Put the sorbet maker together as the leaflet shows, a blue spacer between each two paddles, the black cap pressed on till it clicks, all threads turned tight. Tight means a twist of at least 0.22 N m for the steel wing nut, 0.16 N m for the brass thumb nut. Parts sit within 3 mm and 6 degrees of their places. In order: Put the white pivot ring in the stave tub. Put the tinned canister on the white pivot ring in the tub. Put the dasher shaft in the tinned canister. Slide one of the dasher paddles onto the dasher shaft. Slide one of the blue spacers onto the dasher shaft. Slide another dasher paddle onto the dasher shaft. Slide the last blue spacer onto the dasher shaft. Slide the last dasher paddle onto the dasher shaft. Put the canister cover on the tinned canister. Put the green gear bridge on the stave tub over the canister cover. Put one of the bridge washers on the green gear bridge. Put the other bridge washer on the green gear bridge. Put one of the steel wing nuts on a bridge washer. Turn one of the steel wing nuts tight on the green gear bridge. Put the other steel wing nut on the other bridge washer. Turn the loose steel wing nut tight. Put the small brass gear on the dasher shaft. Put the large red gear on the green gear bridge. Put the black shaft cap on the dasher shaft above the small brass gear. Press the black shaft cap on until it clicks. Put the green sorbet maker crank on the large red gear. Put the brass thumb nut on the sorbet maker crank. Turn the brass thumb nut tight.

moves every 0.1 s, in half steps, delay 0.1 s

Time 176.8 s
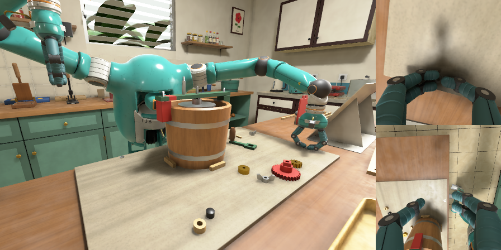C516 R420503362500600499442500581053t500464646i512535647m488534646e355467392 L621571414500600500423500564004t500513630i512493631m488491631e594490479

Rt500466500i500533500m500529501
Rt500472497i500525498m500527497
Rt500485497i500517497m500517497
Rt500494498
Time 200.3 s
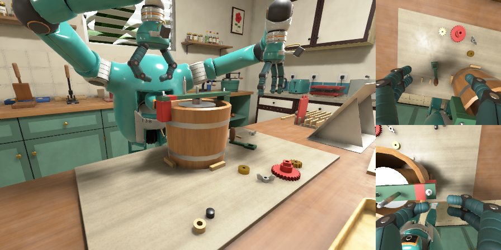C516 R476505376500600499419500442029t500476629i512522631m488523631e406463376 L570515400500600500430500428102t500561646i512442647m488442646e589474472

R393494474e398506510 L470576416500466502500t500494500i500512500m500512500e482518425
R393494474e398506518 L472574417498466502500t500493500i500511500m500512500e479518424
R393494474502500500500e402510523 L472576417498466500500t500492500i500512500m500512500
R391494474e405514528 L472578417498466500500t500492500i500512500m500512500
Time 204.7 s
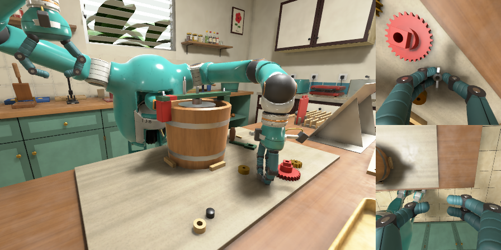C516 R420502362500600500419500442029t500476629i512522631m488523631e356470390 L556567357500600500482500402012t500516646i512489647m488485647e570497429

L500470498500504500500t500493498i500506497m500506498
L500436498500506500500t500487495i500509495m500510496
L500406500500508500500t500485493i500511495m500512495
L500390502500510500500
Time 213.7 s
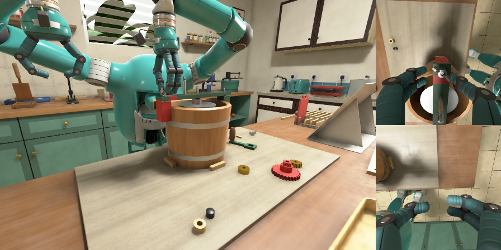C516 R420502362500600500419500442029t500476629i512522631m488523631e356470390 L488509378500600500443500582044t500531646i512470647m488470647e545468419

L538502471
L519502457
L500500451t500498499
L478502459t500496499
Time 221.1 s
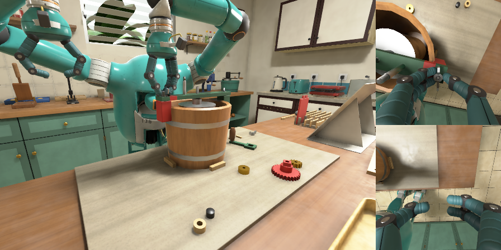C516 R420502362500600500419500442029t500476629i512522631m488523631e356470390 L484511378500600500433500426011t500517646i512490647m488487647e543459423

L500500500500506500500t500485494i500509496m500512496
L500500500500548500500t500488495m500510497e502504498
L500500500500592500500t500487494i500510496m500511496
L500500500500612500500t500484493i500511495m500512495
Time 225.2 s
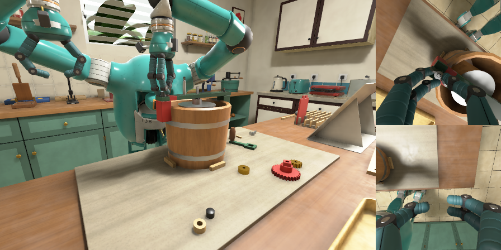C516 R420502362500600500419500442029t500476629i512522631m488523631e356470390 L485511378500600499537500593007t500515645i512485648m488497644e545470418

Lt500483492i500522491
Lt500494498i500508498
L494498501t500501500i500499500m500499500
Lt500502500i500498500m500497500
L496496501t500502500i500497500m500496500
Lt500503499i500497499m500495500
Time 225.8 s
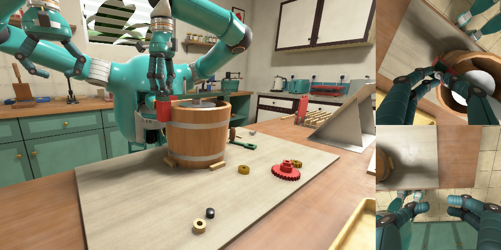C516 R420502362500600500419500442029t500476629i512522631m488523631e356470390 L485511378500600500538500592011t500518646i512483648m488496645e545470418

L498492502t500512499i500490498m500480500
L498470502t500517500i500485498m500478501
L500442502502496500500t500511500i500487498m500478501e486466509
L507416504502482500500t500503501i500495500m500489501e485436525
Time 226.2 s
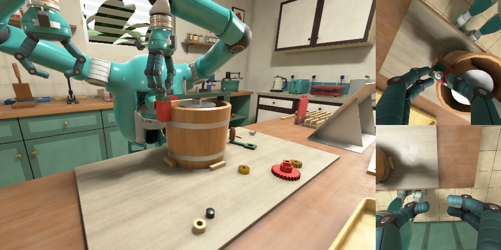C516 R420502362500600500419500442029t500476629i512522631m488523631e356470390 L484508378500600500539500592034t500528645i512474647m488480645e544469418

L519404506500464500500i500501500e488420538
L544428517500446500500t500498500e517434548
L568466526500432500500e547462550
L582494531500424500500e565486550
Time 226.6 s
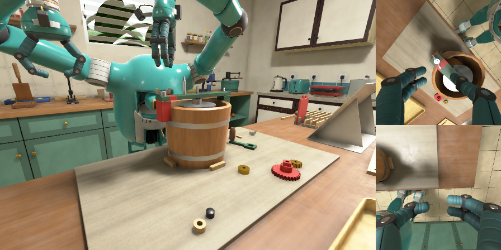C516 R420502362500600500419500442029t500476629i512522631m488523631e356470390 L489490380500600500514500599045t500531646i512469646m488470646e543454426

L585506532500424500500e569496551
L585514532502424500500e569500555
L587516534502424500500
L585514534500424500500
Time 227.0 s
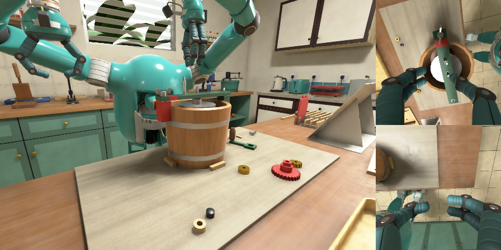C516 R420502362500600500419500442029t500476629i512522631m488523631e356470390 L507491387499600500459500591044t500531645i512470646m488470646e558453437

L585514532500424498500
L587516532502424498500e549506561
L587516532502422500500e546508564
L587514534500422500500e544512564
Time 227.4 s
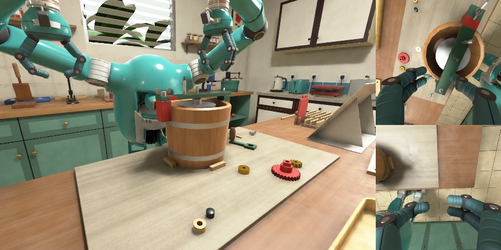C516 R420502362500600500419500442029t500476629i512522631m488523631e356470390 L526494394500600500416500555044t500531645i512470646m488470646e570454450

L587514534500424500500e540516563
L585516532500426500500e537522559
L585516532502424500500
L587514532500424498500
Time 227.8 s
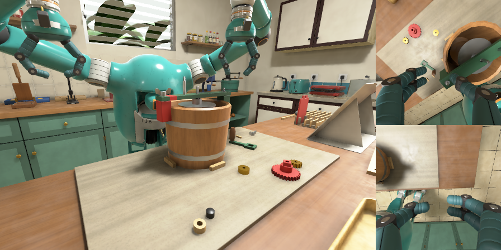C516 R420502362500600500419500442029t500476629i512522631m488523631e356470390 L544498401499600499400499500044t500531645i512470646m488470646e580458464

L587516534500424498500
L587516534500424500500
L583514531500426500500
L570512526500436500500
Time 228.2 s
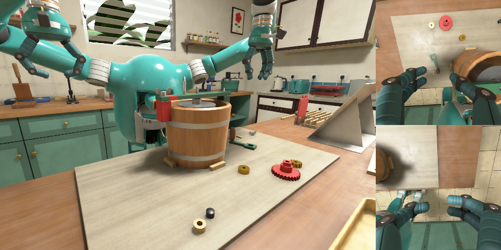C516 R420502362500600500419500442029t500476629i512522631m488523631e356470390 L563501408500600500416500446044t500531645i512470646m488470646e586464476

L555510521500450500500
L530506512502472498500
L509502504
hold
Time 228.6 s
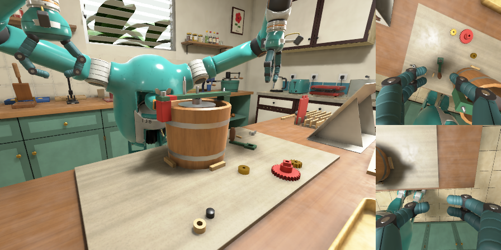C516 R420502362500600500419500442029t500476629i512522631m488523631e356470390 L575503413500600500442500419044t500531645i512470646m488470646e588467483

hold
B500500501
B500500510
B500500526
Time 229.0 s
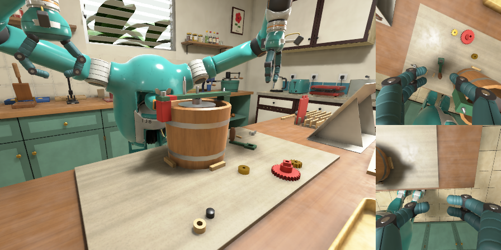C516 R420502362500600500419500442029t500476629i512522631m488523631e356470390 L575503413500600500442501419044t500531645i512470646m488470646e588467483

B500500544
B500500557
B500500563
B500500561
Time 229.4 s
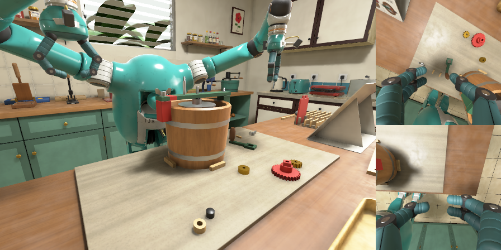C516 R435502359500600500426500433029t500476629i512522631m488523631e368470379 L583503428500600500452501412044t500531645i512470646m488470646e587467499

B500500554
B500500541
B500500524
hold
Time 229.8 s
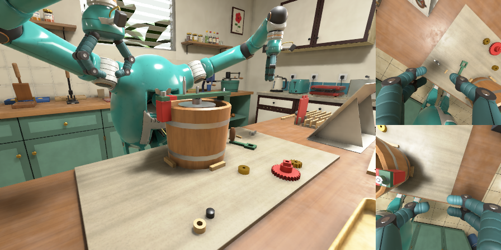C516 R456502358500600500438500422029t500476629i512522631m488523631e387470367 L591503451500600500467500406044t500531645i512470646m488470646e584467521

L500500500500500500500
hold
hold
hold
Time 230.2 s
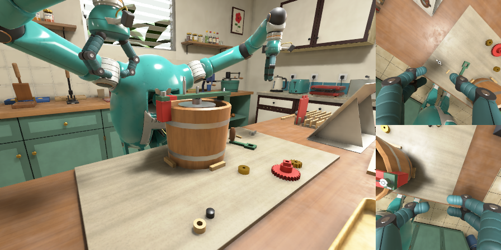C516 R458502358500600500439500421029t500476629i512522631m488523631e388470366 L591503452500600500468500405044t500531645i512470646m488470646e584467523

L493528503500480500500t500495500i500505500m500505500
L485558503500456500500
L478582506500436500500t500495500i500505500
L473596505500424502500t500498500i500501500m500501500
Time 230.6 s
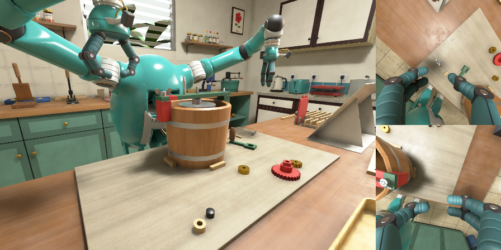C516 R458502358500600500439500421029t500476629i512522631m488523631e388470366 L589511453500600500489500401036t500527645i512473646m488473646e584469524

L470604506498420502500t500493498i500505499m500505499
L472606507498420502500t500498500i500501500m500501500
L474610505500426502500t500495499i500504499m500504499
L479614504500434502500t500503501i500499501m500500501
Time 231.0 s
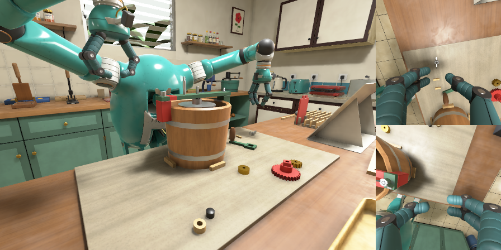C516 R458502358500600500439500421029t500476629i512522631m488523631e388470366 L583534454500600500546500411029t500522645i512476646m488476646e584474528

L485604503500456500500e506510491
L491582502500480500500i500499501
L496544501498492500500
L500516502
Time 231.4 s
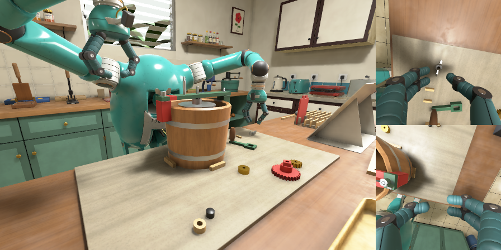C516 R458502358500600500439500421029t500476629i512522631m488523631e388470366 L580554455500600501568501427032t500524645i512476647m488476647e586476526

hold
hold
hold
L501516496500520500500
L501534496500540500500
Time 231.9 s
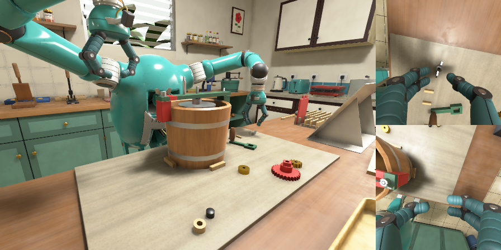C516 R458502358500600500439500421029t500476629i512522631m488523631e388470366 L581555455500600500569500428032t500525645i512476647m488476647e586477527

L501544496500540500500
L501546496500528500500
L498540498500514500500
L500532500
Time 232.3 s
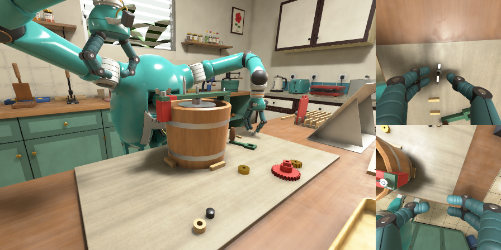C516 R458502358500600500439500421029t500476629i512522631m488523631e388470366 L581563454500600500548500412032t500525645i512476647m488476647e587479523

L500518500
hold
L500504500
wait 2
L500502500t500495500i500505500m500505500
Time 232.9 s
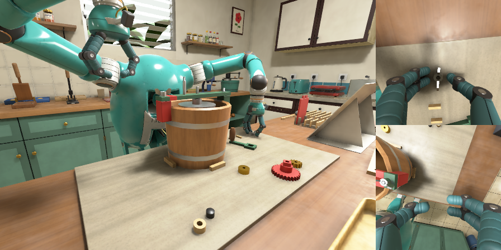C516 R458502358500600500439500421029t500476629i512522631m488523631e388470366 L581567454500600500547500412031t500525645i512476647m488476647e588479522

L500500500
L500500498t500495500i500505500m500505500
Lt500495500i500506500m500506500
Lt500495500i500505500m500505500
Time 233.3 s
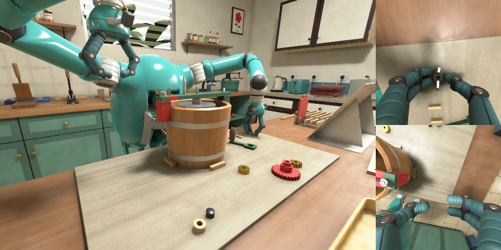C516 R458502358500600500439500421029t500476629i512522631m488523631e388470366 L581567454500600500547500412023t500520645i512479647m488481647e588479522

Lt500495500i500506500m500505500
Lt500495500i500507499m500506500
Lt500495500i500506500m500505500
Lt500501500i500506500m500501500
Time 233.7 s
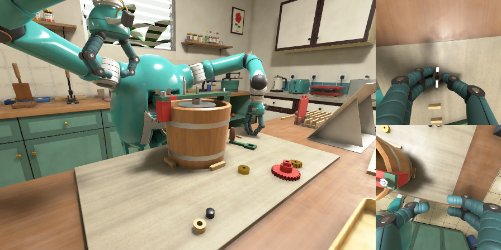C516 R458502358500600500439500421029t500476629i512522631m488523631e388470366 L581567454500600500547500412013t500514646i512484647m488486647e588479522

Lt500501500i500506500
Li500506499
Lt500494498i500503498m500505498
Lt500488496i500506497m500509497
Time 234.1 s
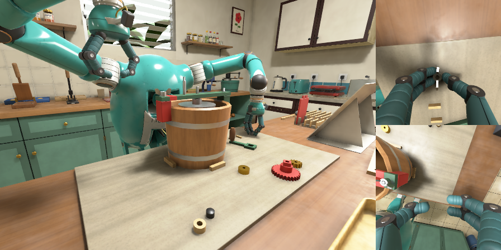C516 R458502359500600500439500421029t500476629i512522631m488523631e388470366 L581567454500600500547500412011t500515646i512489647m488486647e588479522

Lt500487495i500506497m500510496
L500494500500502500500
L500468500i500507497m500510496
L498436500500502500500m500511496
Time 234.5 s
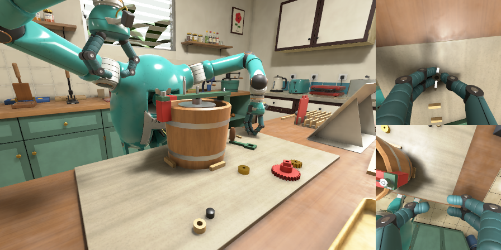C516 R458502358500600500439500421029t500476629i512522631m488523631e388470366 L581566454500600500546500411008t500512645i512489646m488487647e588479522

L493410496500504500500t500489495
L487396491500504500500t500488495m500512496e490474510
L475394481500506500500i500508497m500512495e493472494
L465400471502508500500t500486494i500509497m500514495e497470475
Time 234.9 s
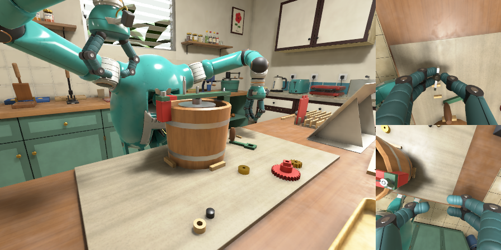C516 R458502359500600500439500421029t500476629i512522631m488523631e388470366 L579546452500600499544499410007t500512645i512490646m488487647e586476526

L451410460502508500500m500514494e499468455
L439418451500508500500e497464442
L429430447500510500500i500509496e494460429
L426438442500510500500
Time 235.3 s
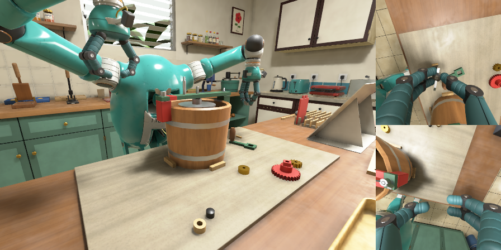C516 R458502358500600500439500421029t500476629i512522631m488523631e389470366 L567527443500600500538500407006t500512645i512490646m488487647e585469517

L424440440500510500500
L424444440502510502500
L422442439500510502500
L424442442500510500500e464456423
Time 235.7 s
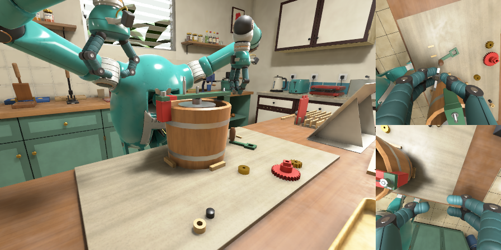C516 R458502358500600500439500421029t500476629i512522631m488523631e388470366 L551514430500600500531500405006t500512645i512490646m488487647e582460500

L422444441500510500500e457456422
L424452440500510502500e454464425
L437474448500508502500
L453494462500506500500
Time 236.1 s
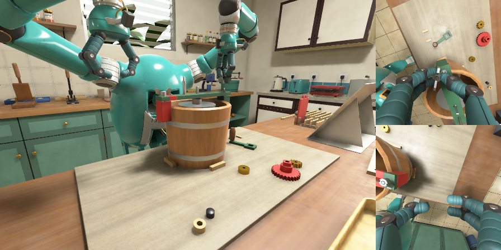C516 R458502358500600500439500421029t500476629i512522631m488523631e388470366 L535503418500600500524500403006t500512645i512490646m488487647e573451483

L473500480
hold
L500500500498500502500
hold
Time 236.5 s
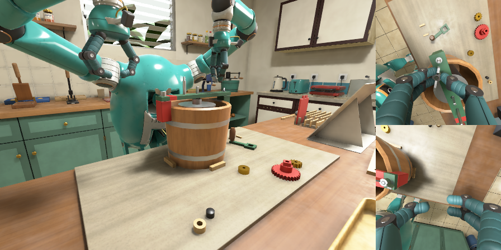C516 R458502358500600500439500421029t500476629i512522631m488523631e389470366 L530503414500600500522500402006t500512645i512490646m488487647e569450476

hold
hold
L510504502502500502500
L522508502
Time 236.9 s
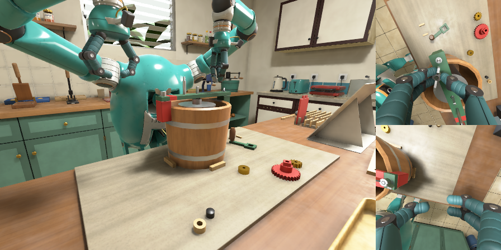C516 R458502358500600500439500421029t500476629i512522631m488523631e389470366 L530503414500600500522500402006t500512645i512490646m488487647e569450477

L526510501501500504500
L522510500501500504500
L516508501502500502500
L508506500502500500500
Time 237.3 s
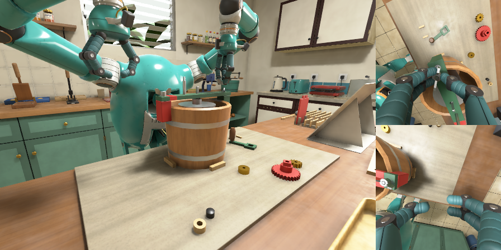C516 R458502358500600500439500421029t500476629i512522631m488523631e388470366 L535505414497600501522502402006t500512645i512490646m488487647e572452478

L504508501
L500510500
L500510500i500508497
L500512500
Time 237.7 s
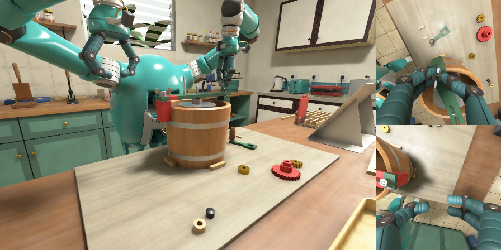C516 R458502358500600500439500421029t500476629i512522631m488523631e388470366 L536507414496600502522502402006t500512645i512490646m488487647e573453479

L500512500
L500510500
L500506500
hold
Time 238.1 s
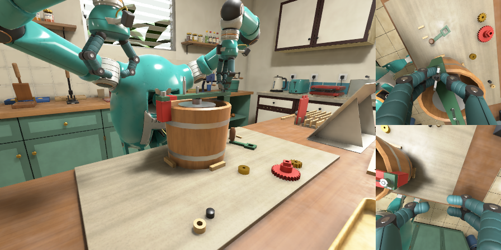C516 R458502358500600500439500421029t500476629i512522631m488523631e388470366 L536509414497600502522502402006t500512645i512490646m488487647e573454478

hold
L500504500
L500508500
hold
hold
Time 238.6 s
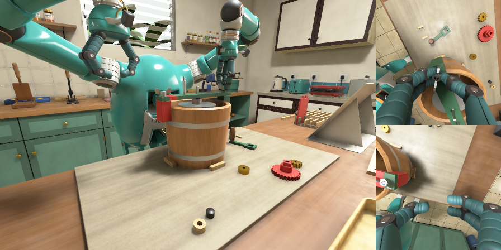C516 R458502359500600500439500421029t500476629i512522631m488523631e388470366 L535510414497600501522502402006t500512645i512490646m488487647e573455478

L500504500500544500500
L498504500500588500500e504514489
L498504500500604500500
L498504500500606500500
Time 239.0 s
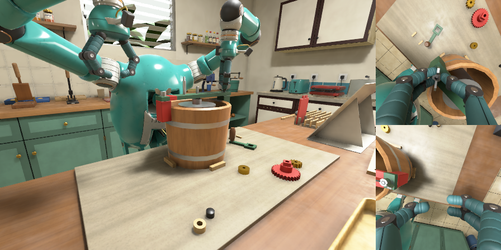C516 R458502358500600500439500421029t500476629i512522631m488523631e388470366 L535510414497600503481502402006t500512645i512490646m488487646e574456477

L498504502500606500500e505518487
L498504502500608498500
L500504502500608498500
L500504502500600500500e506514493
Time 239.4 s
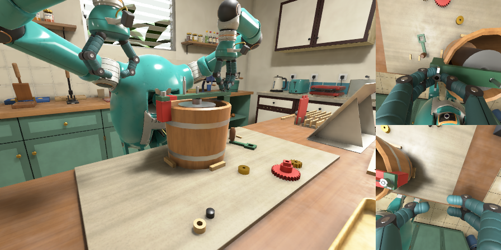C516 R458502358500600500439500421029t500476629i512522631m488523631e389470366 L535510414501600504417503444006t500512645i512490646m488487646e575460474

L502504502500564500500
L502504502500524500500
hold
hold
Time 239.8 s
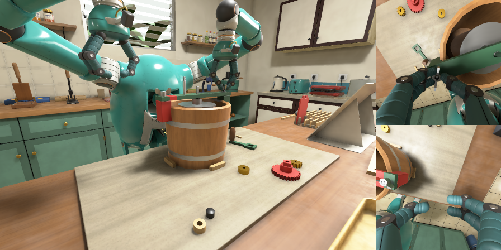C516 R458502358500600500439500421029t500476629i512522631m488523631e388470366 L534510414502600503402502478006t500512645i512490646m488487646e575462473

L502502500500500500500t500489495i500506498m500510496
L504500503498500502500t500496499i500502500m500504499
L504498503t500501500i500499500m500499500
L504496503498500502500t500502500i500498500m500498500
L502494502498500502500t500502500i500496500m500497500
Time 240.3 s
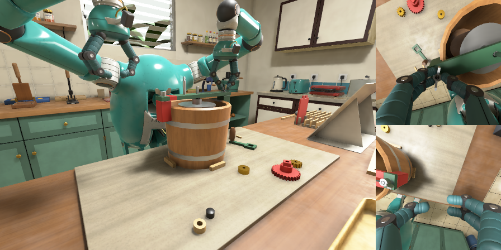C516 R458502358500600500439500421029t500476629i512522631m488523631e388470366 L535510415501600502402501478009t500514646i512490646m488487647e576462474

L502494502498500502500t500503499i500495500m500496500
Lt500511499i500486500m500488500
L500496500498500500500t500518499i500483500m500486500
L500498500t500513500i500487500
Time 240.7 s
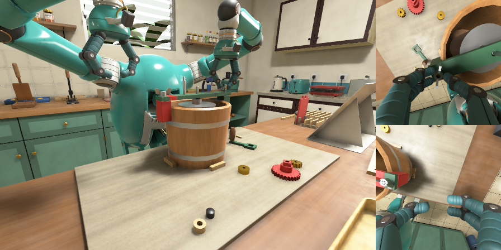C516 R458502359500600500439500421029t500476629i512522631m488523631e388470366 L535509415500600501402500478020t500519645i512483646m488481647e576462475

Lt500506500i500493500
hold
Lt500499500
hold
hold
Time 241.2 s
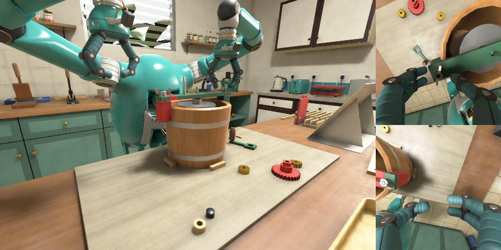C516 R458502358500600500439500421029t500476629i512522631m488523631e388470366 L535508415500600500402500478044t500532645i512471646m488470647e576461475

L512500521500494500500
L527500540500488500500
L535500540500486500500
L537502528500484500500
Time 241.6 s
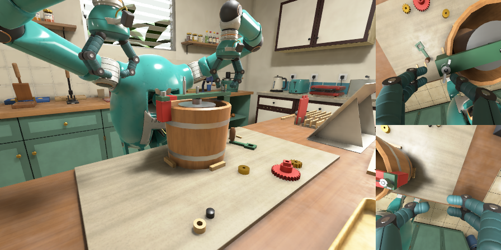C516 R458502358500600500439500421029t500476629i512522631m488523631e388470366 L539508420500600500404500473044t500531645i512471646m488470647e579462480

L541502508500484500500
L543502490502484500500
L530502471502484500500
L513500458500484500500t500496500
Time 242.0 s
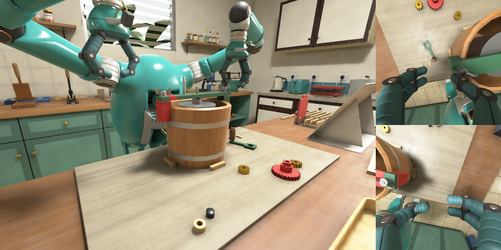C516 R458502359500600500439500421029t500476629i512522631m488523631e388470367 L547509421500600500408500461046t500533646i512470646m488470647e581464486

L490500457498486500500
L471502463500486500500
L455502483500484500500e481484472
L449500502500484500500t500503500
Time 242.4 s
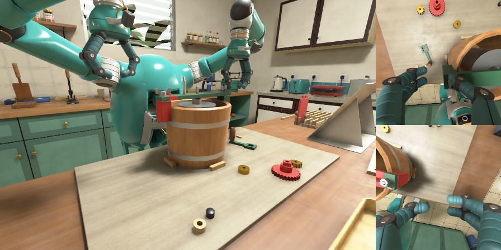C516 R458502358500600500439500421029t500476629i512522631m488523631e388470366 L544509413499600500413500451040t500527645i512470646m488470647e579463478

L456500524500486500500t500504500
L467500540500486500500t500504500
L488500551500484500500t500504500
L508500551500484500500
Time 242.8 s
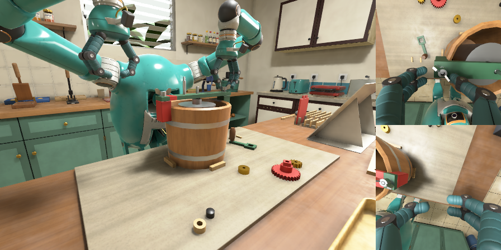C516 R458502358500600500439500421029t500476629i512522631m488523631e388470367 L535509419500600500419500442044t500532645i512470646m488470647e577460478

L527500538500486500500
L540500522502486500500t500498500
L545500501502486500500
L540502482500484500500t500495500
